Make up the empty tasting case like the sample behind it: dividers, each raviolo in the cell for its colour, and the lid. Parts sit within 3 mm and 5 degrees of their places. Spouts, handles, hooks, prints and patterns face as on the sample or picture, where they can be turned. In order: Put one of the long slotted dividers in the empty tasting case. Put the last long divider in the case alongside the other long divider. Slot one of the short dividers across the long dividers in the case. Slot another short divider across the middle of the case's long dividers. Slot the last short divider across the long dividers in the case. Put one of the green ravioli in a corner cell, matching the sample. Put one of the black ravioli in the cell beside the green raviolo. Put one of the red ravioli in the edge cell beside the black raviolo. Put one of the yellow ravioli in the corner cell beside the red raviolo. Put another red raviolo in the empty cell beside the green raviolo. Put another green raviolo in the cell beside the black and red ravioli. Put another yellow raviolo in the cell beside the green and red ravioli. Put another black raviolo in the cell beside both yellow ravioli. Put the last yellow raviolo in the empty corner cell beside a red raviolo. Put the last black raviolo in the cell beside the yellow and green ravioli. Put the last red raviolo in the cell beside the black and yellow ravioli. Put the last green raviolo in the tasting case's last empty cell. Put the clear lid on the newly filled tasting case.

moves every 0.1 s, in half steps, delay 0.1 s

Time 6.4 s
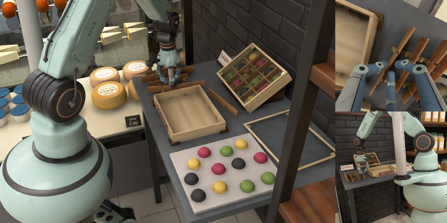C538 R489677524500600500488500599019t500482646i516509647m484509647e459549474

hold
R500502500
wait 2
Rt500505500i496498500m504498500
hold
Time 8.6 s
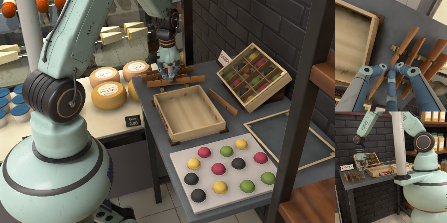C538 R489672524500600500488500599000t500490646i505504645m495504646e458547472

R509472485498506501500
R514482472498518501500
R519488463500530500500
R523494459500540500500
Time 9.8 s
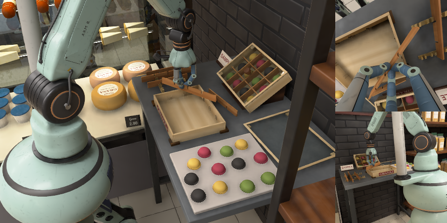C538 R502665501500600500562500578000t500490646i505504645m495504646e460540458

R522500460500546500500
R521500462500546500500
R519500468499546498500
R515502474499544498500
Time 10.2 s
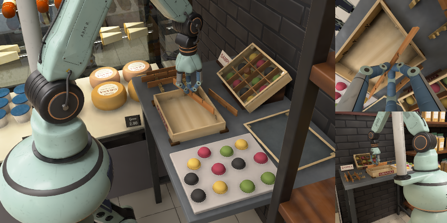C538 R507666493500600500586500551000t500490646i505504645m495504646e461539454

R512504477500538500500
R510506483500526500500
R506508489500514500500
R504508494500506500500
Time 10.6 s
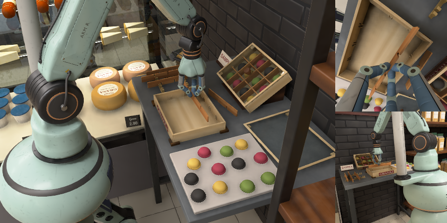C538 R509667488500600500596500529000t500490646i505504645m495504646e462539452

R501506497
hold
hold
hold
R500502504493500499500
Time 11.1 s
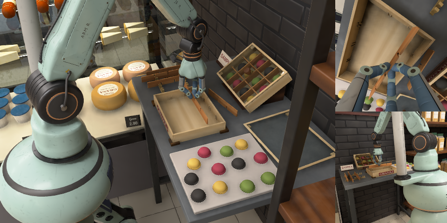C538 R509668487500600500596500527000t500490646i505504645m495504646e463540452

R501504506486502498500
R501510506489502496500
R499516503495500498500
R498516501
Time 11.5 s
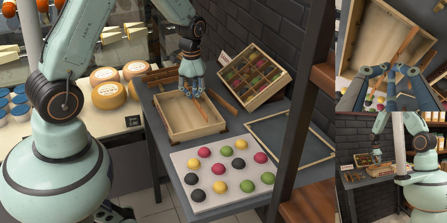C538 R510669488502600493596500526000t500490646i505504645m495504646e464541455

R501510502
R501508502502500499500
R500510500
R499510498503500501500
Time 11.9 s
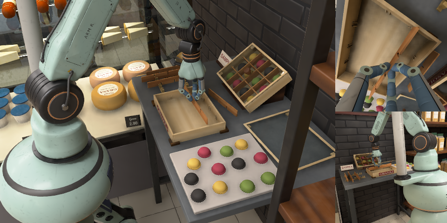C538 R509671489502600493596500527000t500490646i505504645m495504646e465543456

R499506498
R500504500
hold
R500500500
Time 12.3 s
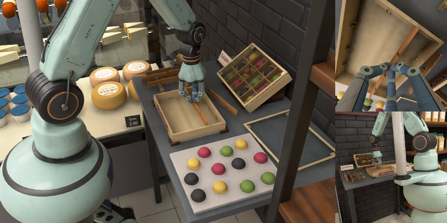C538 R509673488501600494596500527000t500490646i505504645m495504646e466543457

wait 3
R502502499
R502508499502500499500
R500512500503500497500
R500510500501500497500
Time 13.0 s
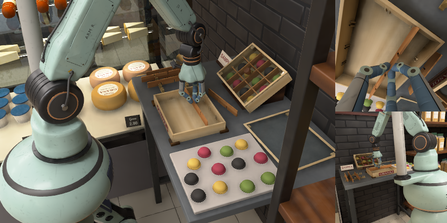C538 R510674488502600495596500527000t500490646i505504645m495504646e466544457

R499506498
R499508498
R500514500
hold
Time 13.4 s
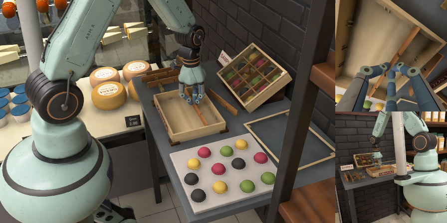C538 R510675488503600495596499527000t500491646i505504645m495504646e467544457

hold
R500508500
R500504500
R500498500
R500494500
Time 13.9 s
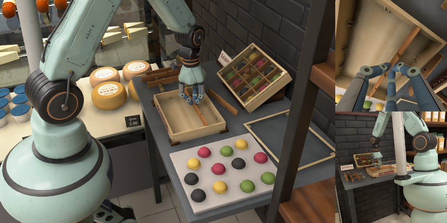C538 R509675488503600495596499527000t500491646i505504645m495504646e467544457

R500494500
hold
hold
hold
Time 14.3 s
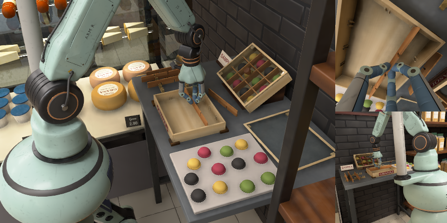C538 R510674488503600495596499527000t500491646i505504645m495504646e466543456

R498496501498500501500
R498494501496500502500
R500496500
hold
hold
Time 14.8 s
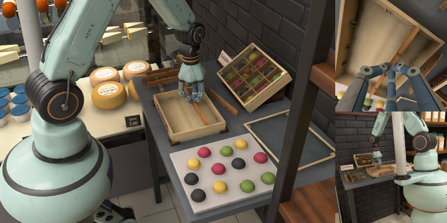C538 R509673488502600493596500527000t500491646i505504645m495504646e466543457

R500500500499500503500
R500500500498500505500
R501508502499500503500
R501514502501500497500
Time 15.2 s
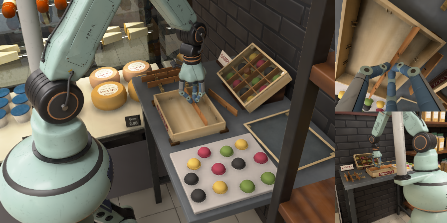C538 R509673488500600493596502527000t500491646i505504645m495504646e466544457

R500510500
R499504498501500497500
R499506498
R500508500
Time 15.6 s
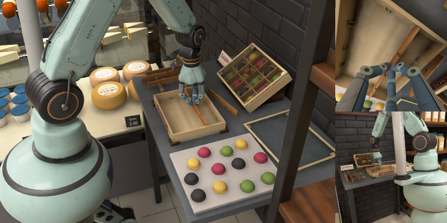C538 R509675488502600493596500527000t500491646i505504645m495504646e467545458

R500506500
hold
hold
R500506500
R500512500503500501500
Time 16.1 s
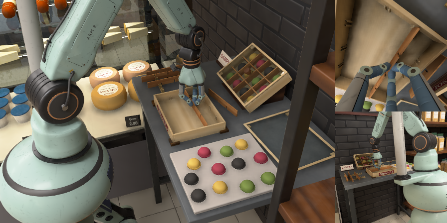C538 R509676488502600493596500527000t500491646i505504645m495504646e467545458

R500512500504500500500
R500510500
R500506500503500501500
hold
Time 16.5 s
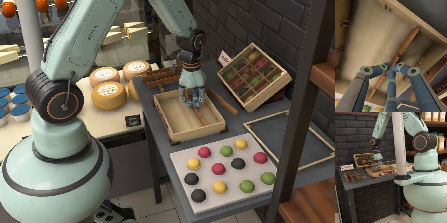C538 R509679488502600495596500527000t500491646i505504645m495504646e469546458

R500502500500500500500
hold
hold
R500500500t500520488i478486482m522486481
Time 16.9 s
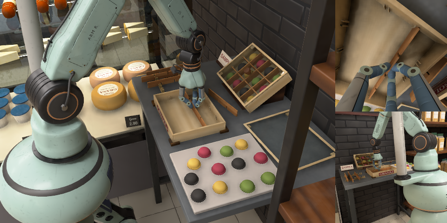C538 R509679488501600496596500527000t500491646i505504645m495504646e469546458

R500498500t500507497i492495495m508495495
R500496500t500499500i501500500m499500500
R500492500t500497500i503501500m498501500
R500476500t500495499i504502499m496502499
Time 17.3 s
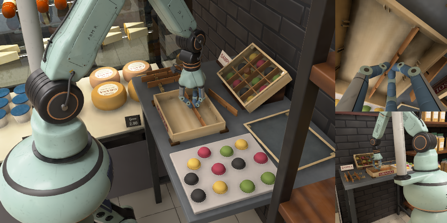C538 R509678488501600496596500527002t500489647i507505646m494505646e469546458

R499458503500502500500t500495499i505502500m494503500
R494454520500516500500t500495500i505502501
R488462542500530500500t500499500m496501501
R483478566502544499500t500501501
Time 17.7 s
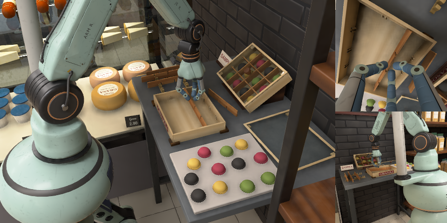C538 R508670491501600496598500519014t500483646i512507646m488508646e465542456

R478492584504554498500m498500500
R476498589504558498500i501500500m499500500
R476500589502558499500
R476500589502558499500
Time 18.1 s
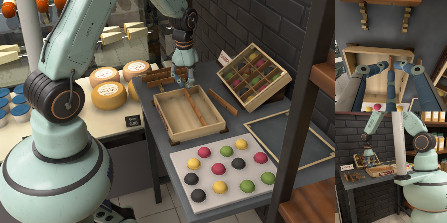C538 R504668510501600497598498478014t500484647i513508646m487508646e462544463

R476500589504558498500
R476500589504560498500
R477500591504560498500
R476500589504558498500
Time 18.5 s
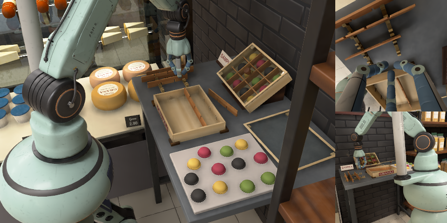C538 R498668529501600498578498438015t500484647i513508646m487508646e461550473

R476500585504558500500
R480502574503560501500
R485504559502556499500
R489508540502542499500
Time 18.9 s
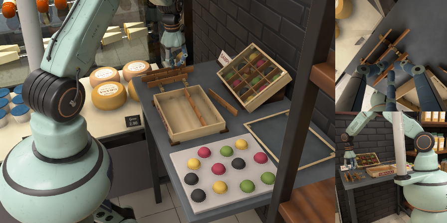C538 R493668547500600499544499410015t500484647i513508646m487508646e459557483

R493508523503526501500
R499504512503514501500
R499502503
hold
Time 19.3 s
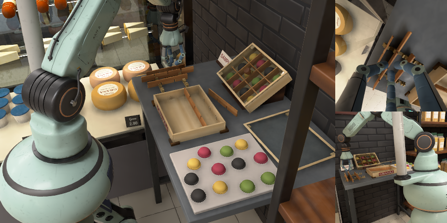C538 R492669552500600500527500404015t500484647i513508646m487508646e459560486

hold
R498512495t500498500i502501500m498501500
R495524489
R495534489
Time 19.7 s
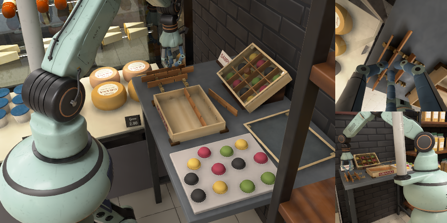C538 R492671551500600500527500404016t500484647i514508646m486508646e459560486

R497538493
R498532496
R500520500
R500510500
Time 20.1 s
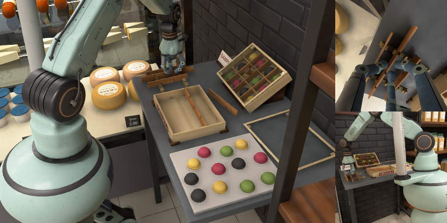C538 R491678549500600500527500404019t500482647i515509646m485509646e460562488

hold
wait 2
Rt500506500i496498500m504498500
hold
Rt500506500i496498500m504498500
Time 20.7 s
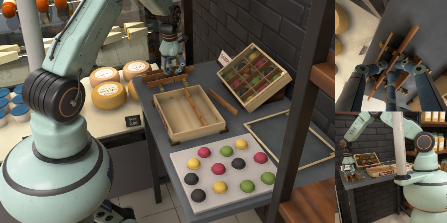C538 R491679549500600500527500404017t500483647i515508646m485509646e460563488

Rt500506500i496498500m504497500
Rt500506500i496497500m504497500
Rt500501499i496497500m504497500
Ri500500499m505497500
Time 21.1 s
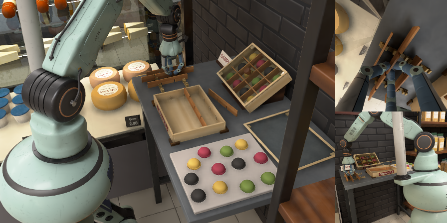C538 R491679550500600500527500404007t500489648i511507647m489506647e460563488

Rm506496499
Rt500507497i493496496m507496496
Rt500517491i481489488m517489487
Rt500526484i472483478m526484476
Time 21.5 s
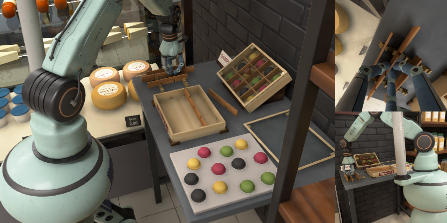C538 R491679549500600500527500404005t500488647i510506646m493505648e460563488

Rt500528482i472482476m528481473
R500496500
R500486500i472483476m527482475
R500472500t500526483
